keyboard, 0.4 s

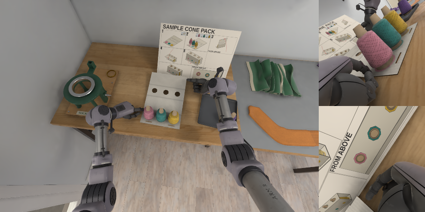R 178 670 528, -89 19 41, 35 86 37, 17, tips 15 24 125, 22 68 125, 5 44 74, -11 40 66, -27 38 60. L -142 742 341, 27 95 18, -79 32 -52, 0, tips 33 -78 95, 26 -110 121, 5 -40 64, -11 -38 59, -27 -36 55. Base. Camera 731, 0 88 47, 100 0 0

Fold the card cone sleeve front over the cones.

R> a10 f11 w2 k5 e8 j6
